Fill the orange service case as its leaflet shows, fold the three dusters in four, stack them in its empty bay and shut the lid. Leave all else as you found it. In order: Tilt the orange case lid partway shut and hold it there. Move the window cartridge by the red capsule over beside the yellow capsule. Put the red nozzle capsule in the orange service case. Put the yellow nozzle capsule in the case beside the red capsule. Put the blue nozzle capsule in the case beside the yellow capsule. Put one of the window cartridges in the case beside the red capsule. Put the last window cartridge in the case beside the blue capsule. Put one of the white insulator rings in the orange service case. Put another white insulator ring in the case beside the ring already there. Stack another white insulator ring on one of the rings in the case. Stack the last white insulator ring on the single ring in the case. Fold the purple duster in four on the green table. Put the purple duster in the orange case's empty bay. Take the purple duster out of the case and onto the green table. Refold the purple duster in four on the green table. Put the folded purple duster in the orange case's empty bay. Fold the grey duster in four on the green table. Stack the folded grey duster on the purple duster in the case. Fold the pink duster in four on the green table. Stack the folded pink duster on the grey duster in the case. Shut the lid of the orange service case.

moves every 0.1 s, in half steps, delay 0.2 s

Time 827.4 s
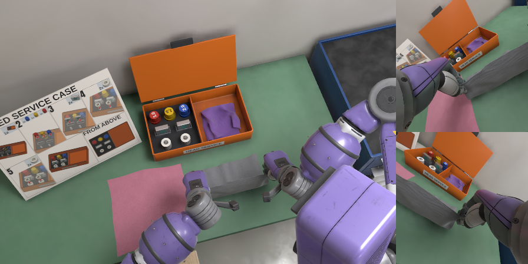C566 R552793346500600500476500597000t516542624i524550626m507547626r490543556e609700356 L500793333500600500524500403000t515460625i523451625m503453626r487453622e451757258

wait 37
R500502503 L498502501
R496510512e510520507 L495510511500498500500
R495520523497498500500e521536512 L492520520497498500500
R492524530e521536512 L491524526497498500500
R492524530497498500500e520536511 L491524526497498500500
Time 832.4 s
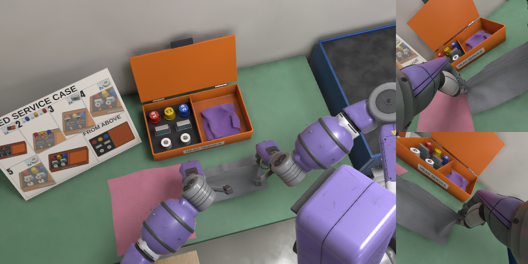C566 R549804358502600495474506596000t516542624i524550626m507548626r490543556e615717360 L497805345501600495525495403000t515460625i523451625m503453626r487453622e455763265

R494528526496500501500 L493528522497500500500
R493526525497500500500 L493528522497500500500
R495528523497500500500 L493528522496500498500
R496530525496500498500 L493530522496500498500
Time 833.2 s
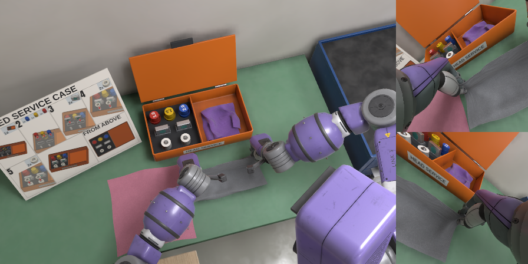C566 R546817369504599488474512596000t516542624i524550626m507548626r490543556e614725361 L495817355503599489525489404000t515460625i523451625m503453626r487453622e460767271

L500500500
hold
hold
Rm499493496 Lt502482493i497510496m501505497
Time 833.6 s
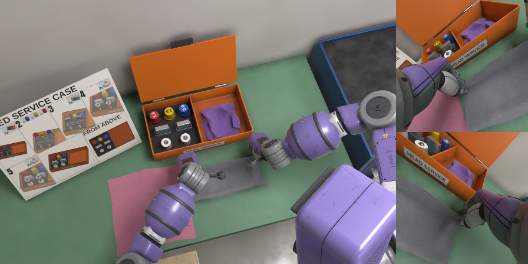C566 R546818370504599488474513596000t516543624i524550626m507548626r490543556e614726361 L494818355503599488525488404000t515460625i523451625m503453626r487453622e460768272

Rt501509496i498496498m499499497r500499502 Lt501489496i498503499m501499499r500495500
Rt500495499i500510501m500510500r500497506 Lt501503499i500489502m500488501r500490500
Rt499485500i499515500m500516500r500499507 Lt501513500i500484501m501482500r499482500
Rt498482501i500516500m500519501r500498508 Lt501515500i499483500m500484500r500487500
Rt499486501i499510499 L500500500i499491498m500490499r501491500
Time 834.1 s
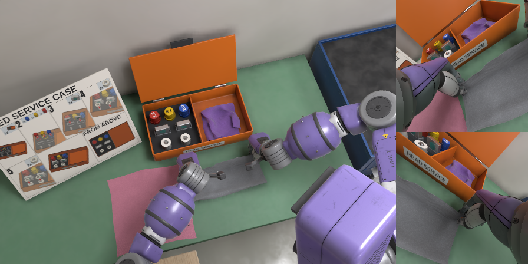C566 R546818370504599488474513596003t516539623i524558626m507556625r490541561e614726361 L494818355503599488525488404004t515462624i522443627m504443626r487443622e460768272

Rt500494500i500504499m499505500 Lt500505500i500495499r501494500
Rt500499500 Li500499499r500496500
Ri500499500
hold
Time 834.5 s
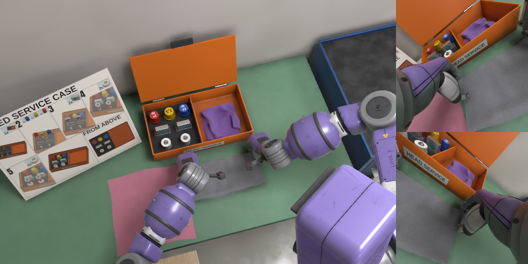C566 R546818370504599488474513596027t515526624i524568625m506568625r490540566e614726361 L494818355503599488525488404026t515474624i521433625m504433625r487432622e460768271

hold
R500498503 L500500503
L501498504
R499496506 L499496506
R497496507 L497496507
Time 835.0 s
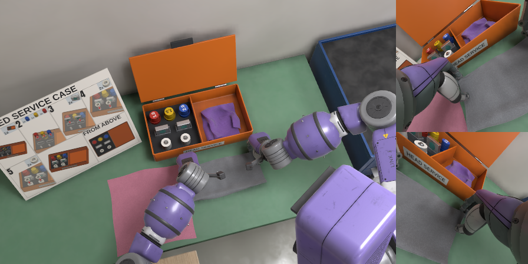C566 R546818370504599488474513596026t515526624i524567625m506568625r490540566e614726361 L494818355503599488525488404026t515474624i521433625m504433625r487432622e460768272

R497494507 L497494507
R497494507 L497494507
R497492507 L497492507
R499492506 L497490507
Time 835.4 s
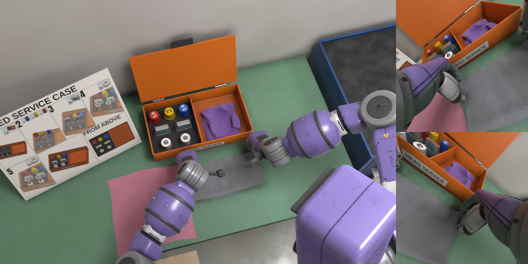C566 R546817371504599488474513596026t515526624i524567625m506568625r490540566e614725361 L494817357503599488525488404026t515474624i521433625m504433625r487432622e461767273

R500486503501500502500 L498486504501500502500
R500480500504500502500 L498482501504500502500
R510470497507500503500 L495472496507500503500
R520468498508500501500 L490466493508500501500e484480484
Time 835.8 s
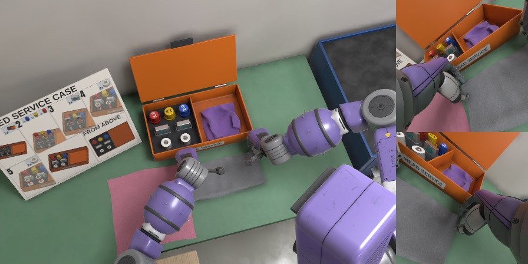C566 R545814372503599489474511596026t515526624i524567625m506568625r490540566e615724361 L494814358503599490525489404026t515474624i521433625m504433625r487432622e460766273

R516476498 L493476493
L498492497
hold
R501500502
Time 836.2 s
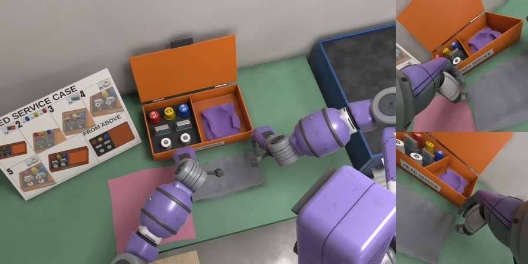C566 R548809372502600493474507596026t515526624i524567625m506568625r490540566e619721360 L492809356502600493525493403026t515474624i521433625m504433625r487432622e458764271

Rt500497500i500503500m500503500 L500498500500502500500t500503500i500497500m500497500r500497500
R510496497503496500500t500493500i500507500m500507500 L509498499503514500500t500508500i500491500m500492500r500492500
R517494496506494501500 L516500498503528500500t500514500i500486500m500487500r500488500
R521492495507494503500 L519500496502534499500t500517500i500483500m500484500r500484500
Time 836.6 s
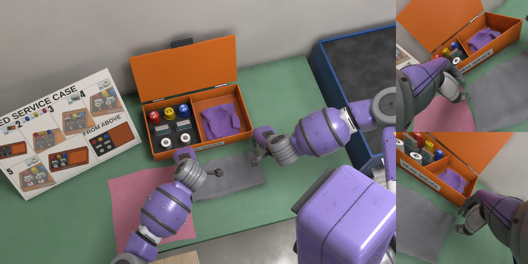C566 R549809372502600494473507596032t515523624i524570625m506571625r490540566e620721360 L493809357501600494522494403032t515477624i521430625m504429625r487429622e458764271

R523492494507494503500e537510496 L519498496502536499500t500516500i500485500m500485500r500485500
R523492494507492503500e543518494 L519500496504536499500
R523492494507492503500e540514494 L522500497504536499500
R521492495507494503500 L519500496502536499500
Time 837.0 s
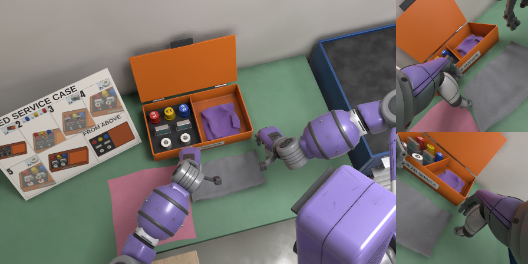C566 R554807371500600499468501595040t515519624i524574625m506575625r490540566e627722359 L497809356500600496496496400069t515495625i521411625m504411625r487411622e456762269

R521492495507494503500 L519500496502536499500r500499500
R520492493507492503500 L518498497503534498500
R523492494507492503500e541512488 L520500498503536498500
R523492494507492503500e542518487 L520500498502536499500
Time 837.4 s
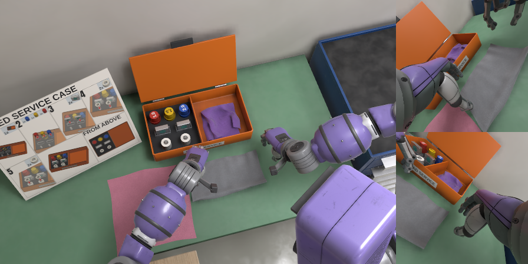C566 R558805370498600504463496593040t515519624i524574625m506575625r490540566e634723358 L501809355500600498470498405072t515497625i521410625m504410625r487409622e456761269

R523494494507492503500e541514486 L522500497503536500500
R523496494508490504500 L522504497502536499500
R520494493506488505500 L520502498502534499500
R521496492505488504500 L522508497502536499500
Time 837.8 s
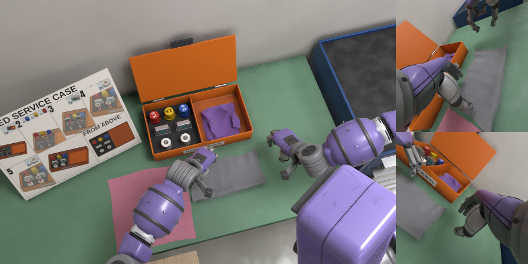C566 R562803369496599510458489590040t515519624i524574625m506575625r490540566e643726355 L506809355500600500446500416072t515497625i521410625m504410625r487409622e456760270

R521494492507488503500e545508480 L524506495502536499500
R523496491507486503500e550516474 L525508497500536500500
R521496492506486505500e551516471 L525508497500536500500
R521496492506486505500e550510470 L525508497500536500500
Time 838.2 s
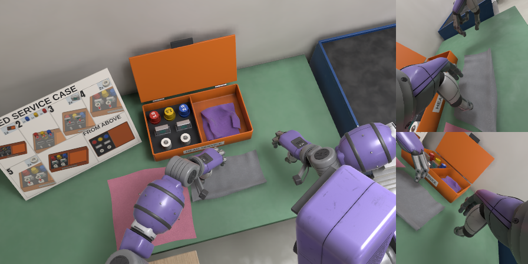C566 R567802367492599514449484584040t515519624i524574625m506575625r490540566e652728350 L511811354500600500424500436072t515497625i521410625m504410625r487409622e457760274

R521498492505486504500e546514468 L525512497500536500500
R521496492505484504500e548512464 L526510499500536500500
R521498492505484504500e545510463 L527512496500534500500
R521496492506486505500 L527510496500534500500
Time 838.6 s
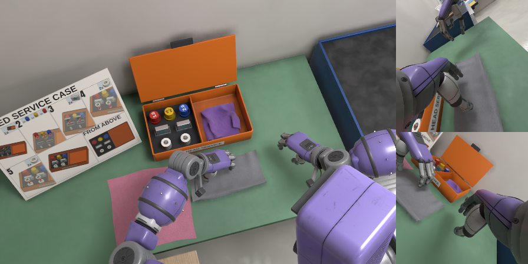C566 R572802365487598517440479577040t515519624i524574625m506575625r490540566e662730343 L517813353500600500409500458072t515497625i521410625m504410625r487409622e460762279

R520494493506488505500 L522510497500532500500
R514498495504492502500 L513518498500522500500
L504524499
L500524500
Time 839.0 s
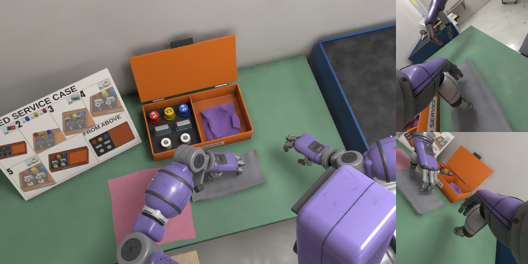C566 R575801364483597519435474572040t515519624i524574625m506575625r490540566e669731336 L521816353500600500403500476072t515497625i521410625m504410625r487409622e464763284

L500520500
L500514500
L500510500
hold
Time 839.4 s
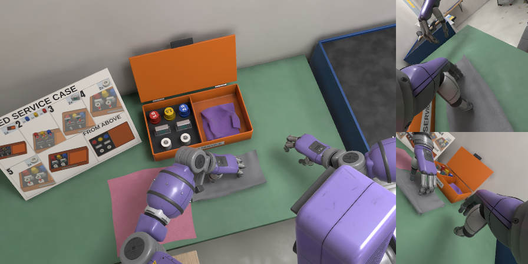C566 R575801364483597519435474572040t515519624i524574625m506575625r490540566e669731336 L521820353501600500403501476072t515497625i521410625m504410625r487409622e465765284

hold
Lm500499501
L497504500t500495500i500506500m500506500r500505500
L496504498t500489500i500511500m500510500r500511500
L493504497t500497500i500502500m500501500r500507500
L493504497t500491500i500503500m500502500r500506500
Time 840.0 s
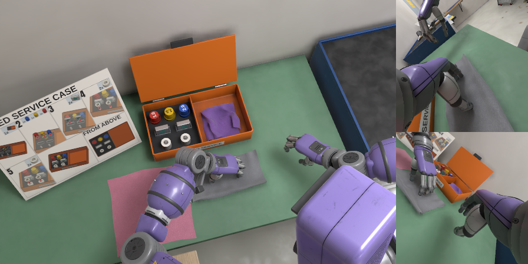C566 R575801364483597519435475572040t515519624i524574625m506575625r490540566e669731336 L520820353500600501403501476061t515493624i521417625m504417625r487417622e465765284

L493506497t500488500i500505500m500502500r500504500
L493506497
L493506497499500498500t500490500i500506500m500504500r500503500
L494506499t501491499i500506500m500505500r500505500
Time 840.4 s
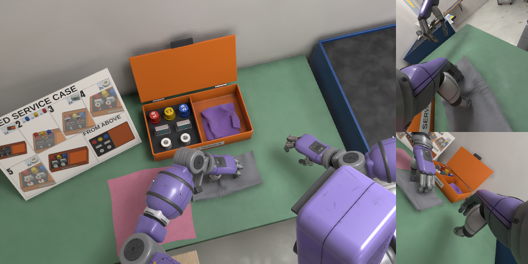C566 R575801364483597519435474572040t515519624i524574625m506575625r490540566e669731336 L519820352500600501403500476051t515486624i521420625m504418625r487421622e465765283

L496506498m500505500r500505500
L496506498i500504500m500505500r500506500
L495506496t500498500m500504500r500505500
R500500500 Lt500500501i500503500r500504500
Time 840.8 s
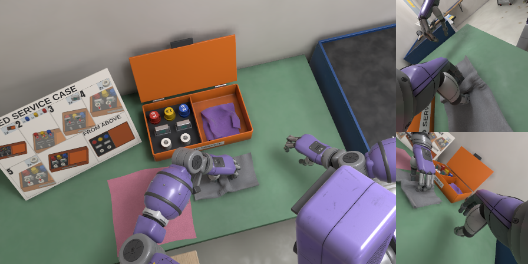C566 R575801364483597519435475572040t515519624i524574625m506575625r490540566e669731336 L518820352501600500403501476038t515478624i521426625m504424625r487427622e464765283

Lm500502500r500503500
Lm500502500r500503500
Li500502500m500502500r500503500
Lm500502500
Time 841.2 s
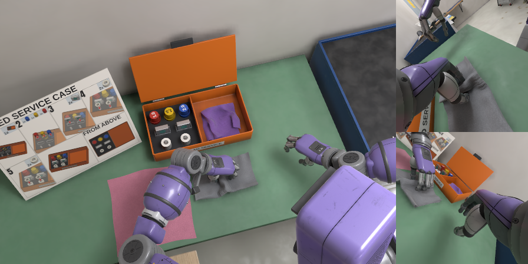C566 R575801364483597519435474572040t515519624i524574625m506575625r490540566e669731336 L518820352501600500403501476034t515477624i521428625m504427625r487431622e464765282

Lr500502500
Lt500501500i500501500m500502500
L497506500t500497499i500503499m500502500
L496506498t501493499i500506499m500503500r500501500
L494506499t501492499i500506499m500503500
L493504497r500501500
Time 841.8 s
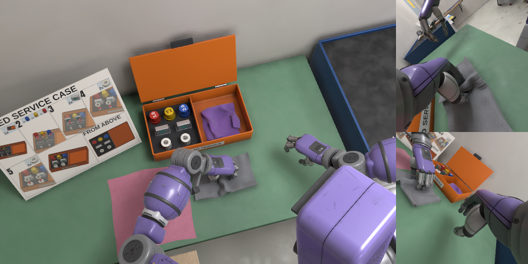C566 R575801364483597519435475572040t515519624i524574625m506575625r490540566e669731336 L518820352501600500403501476030t515475624i521430625m504430625r487434622e464765282

L493504497t500495499i500503500m500503500r500502500e495494496
L495504496t500498500r500503500
L493504497t500501500i500501500
L493504497t500502501r500503500
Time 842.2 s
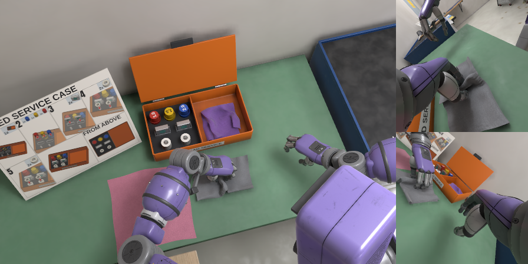C566 R575801364483597519435474572040t515519624i524574625m506575625r490540566e669731336 L516820352501600500403501476017t516468623i521436624m504434625r487436622e463764282

L493504497t500503501i500500501
L493504497t500503501i500499501
hold
Lm500501501r500501500
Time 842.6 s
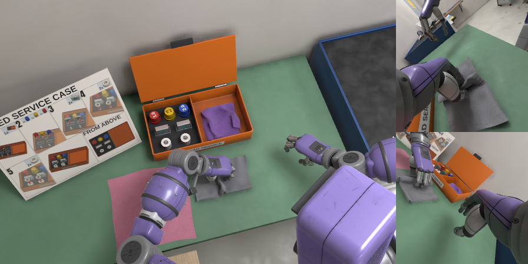C566 R575801364483597519435474572040t515519624i524574625m506575625r490540566e669731336 L516820351501600500403501476018t516469623i521436625m504435625r487439622e463764281

L497506500500500500500
Lt500502501
Li500501500r500501500
hold
L496506498t500498500i500503500m500502500r500501500
Lt500493498i500505499m500503499
L496506498t500492498i500506499m500503499r500501500
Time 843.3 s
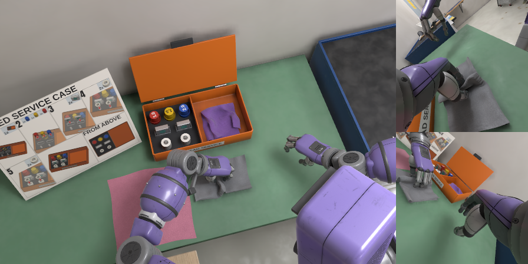C566 R575801364483597519435474572040t515519624i524574625m506575625r490540566e669731336 L515820351501600501403502476018t516469624i521436625m504436625r487441622e463764281

L494506499i500505499m500503499r500502500
L493504497
L493504497t500498500
Lt500498500i500502500m500501500r500501500
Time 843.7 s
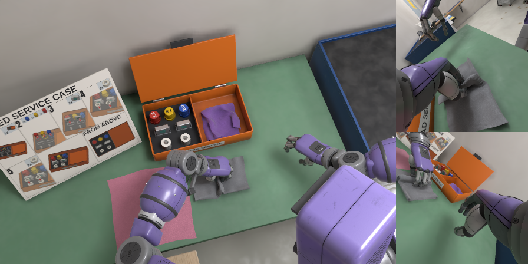C566 R575801364483597519435474572040t515519624i524574625m506575625r490540566e669731336 L515820351502600501403502476006t516462622i521442624m504440624r487442622e463764281

L494504499m500501500r500502500
L493504497t500497499i500503499m500502500
L493504497m500502500r500502500
L493504497t500497499i500503499
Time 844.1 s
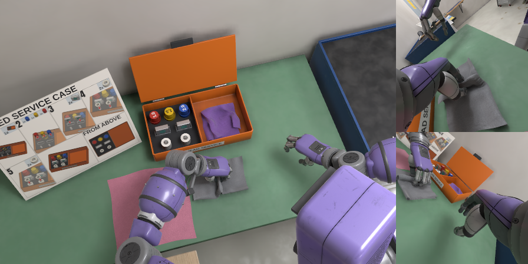C566 R575801364483597519435474572040t515519624i524574625m506575625r490540566e669731336 L514820351502600501403502476004t516461622i521443624m504441624r487444622e462764280

hold
L496504498
Lm500501500
hold
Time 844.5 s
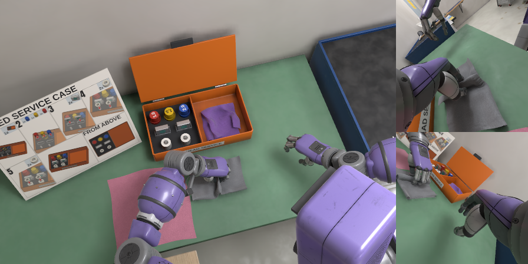C566 R575801364483597519435474572040t515519624i524574625m506575625r490540566e669731336 L513820351502600501403502476003t516461622i521443624m504442624r487445622e462764280

L497504500r500501499
hold
Lt501492497i500505498m500502499
Lt501491497i500506498
Lm500502499
hold
Lm500503499r500501500
hold
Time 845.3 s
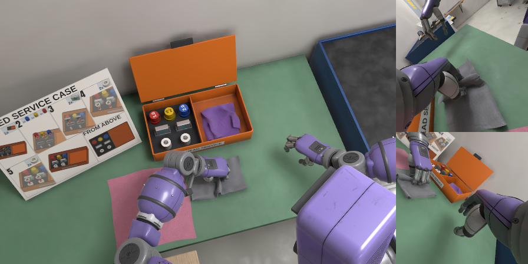C566 R575801364483597519435474572040t515519624i524574625m506575625r490540566e669731336 L513820351502600501403502476001t516460622i521444625m504443624r487446622e462764280

hold
Li499507498
hold
Lt501492497
Lt501491497r500501500
hold
L497504500t501490497
L497502500i500508497m501503499r501501500
L497500500
L499498498t501490496m500504499r500502500
L500496500
L500494500
L500492500t501489496
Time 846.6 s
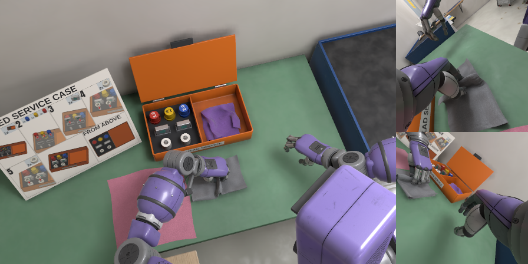C566 R575801364483597519435475572040t515519624i524574625m506575625r490540566e669731336 L513819351501600500403501476000t516459622i521444625m504444624r487447622e462763280

L500490500
L500486500i499509497
L500484500
L500482500
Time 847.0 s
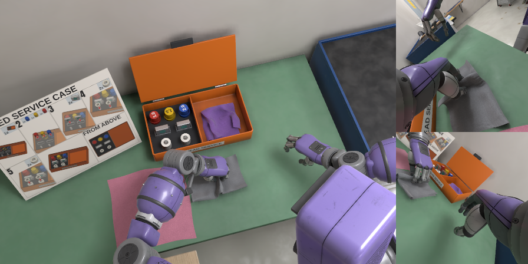C566 R575801364483597519435474572040t515519624i524574625m506575625r490540566e669731336 L513817351501600501403501476000t516459622i521444625m504445624r487447622e461763280

L500480500499500498500r500501500
L500476500m501503499
L500474500
L500470500
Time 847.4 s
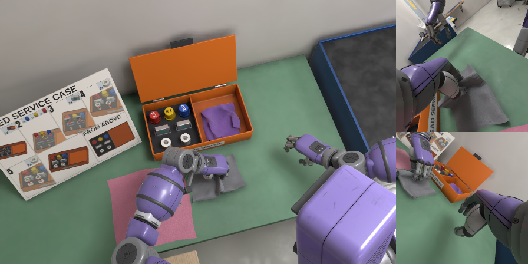C566 R575801364483597519435474572040t515519624i524574625m506575625r490540566e669731336 L513812351502600500403502476000t516459622i521444625m504445624r487448622e461761280

L500470500m500503499
L500476500
hold
hold
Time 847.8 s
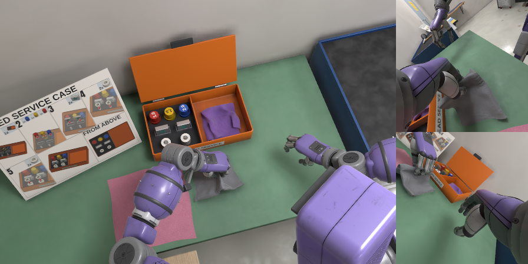C566 R575801364483597519435474572040t515519624i524574625m506575625r490540566e669731336 L513807351502600500403502476000t516459622i520444625m504445624r487448622e460759280

hold
hold
L500486503500494500500
L499472506500488500500
L499462506500488500500
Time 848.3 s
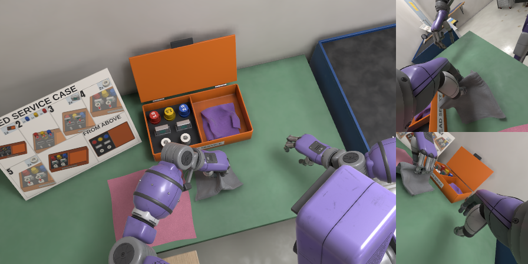C566 R575801364483597519435475572040t515519624i524574625m506575625r490540566e669731336 L513805351502600500404502473000t516459622i520444625m504445624r487448622e459759280

L500458503500490500500
L502456506500484500500e488476496
L506458508500476500500
L509468509500470500500
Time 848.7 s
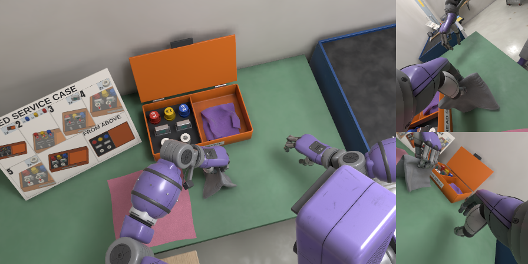C566 R575801364483597519435474572040t515519624i524574625m506575625r490540566e669731336 L513797352502600500406502465000t516459622i520444625m504445624r487448622e458755280

L510478510500468500500
L511486512502466499500
L511492512502466499500
L511494512500466500500
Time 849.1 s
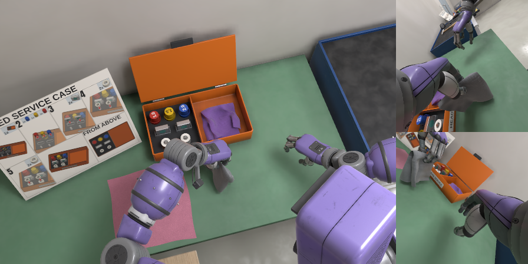C566 R575801364483597519435475572040t515519624i524574625m506575625r490540566e669731336 L515792354502600501417502445000t516459622i520444625m504445625r487448622e456752279

L511494512500466500500
L513494511500466500500
L513496511500466500500
L512496514500466500500
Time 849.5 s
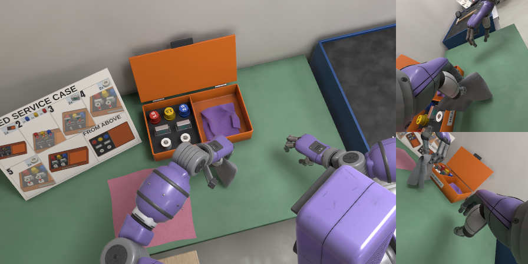C566 R575801364483597519435475572040t515519624i524574625m506575625r490540566e669731336 L517791357501600501433502426000t516459622i520444625m504445625r487448622e456753279

L512496514500466500500
L512496514500466500500
L510498515500466500500
L512498516500466500500e513502522
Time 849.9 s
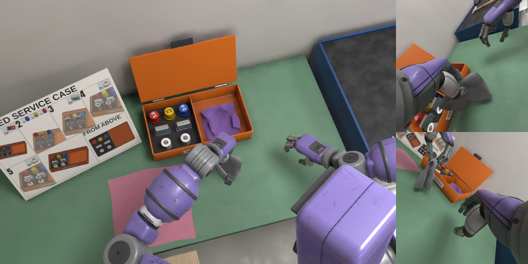C566 R575801364483597519435475572040t515519624i524574625m506575625r490540566e669731336 L520790360501600502456502410000t515459622i520444625m504445625r487448622e458754282

L512498516500464500500
L512498516500464500500
L512500516500466500500
L511500519501468502500
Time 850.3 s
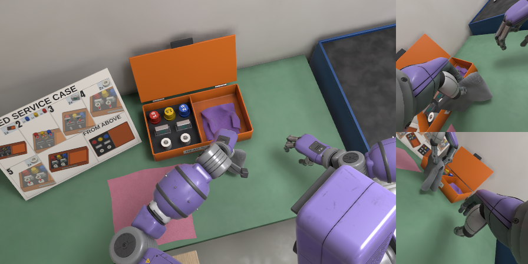C566 R575801364483597519435475572040t515519624i524574625m506575625r490540566e669731336 L522789363501600502478502402000t515459622i520444625m504445625r487448622e462755287

L511500519501466502500
L511500519500466500500
L511500519500466500500
L511500519500466500500
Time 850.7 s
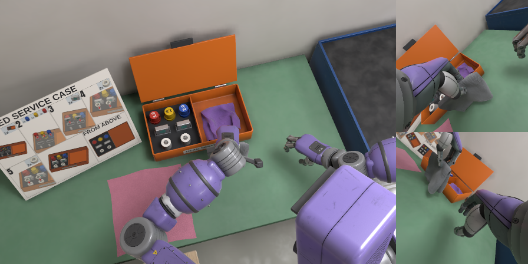C566 R575801364483597519435475572040t515519624i524574625m506575625r490540566e669731336 L524789367500600502502502400000t515459622i520444625m504445625r487448622e467757293

L510500517501468502500
L507500510501480502500
L502500503
hold
